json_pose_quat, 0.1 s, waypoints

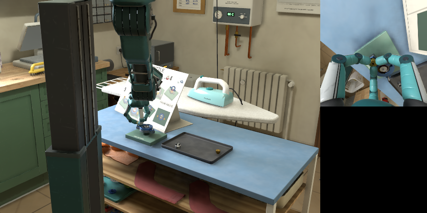R -1 476 60, 0 0 -100, 100 -10 0, 14, tips 0 -16 135, 12 7 135, -13 7 135. Base. Camera 307 -1081 691, -13 94 -32, 99 14 1
{"arm": {"position": [-0.001, 0.476, 0.060], "rotation": [0.002, 0.741, 0.671, 0.001], "gripper": 0.014, "thumb": [0.000, -0.016, 0.135], "index": [0.012, 0.007, 0.135], "middle": [-0.013, 0.007, 0.135]}, "base": [0.000, 0.000, 0.000]}

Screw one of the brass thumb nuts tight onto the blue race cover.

{"arm": {"rotation": [0.001, 0.921, 0.389, 0.001], "gripper": 0.000, "thumb": [0.000, -0.006, 0.129], "index": [-0.003, -0.002, 0.122], "middle": [0.000, 0.000, 0.125]}, "base": [0.001, 0.000, 0.001]}
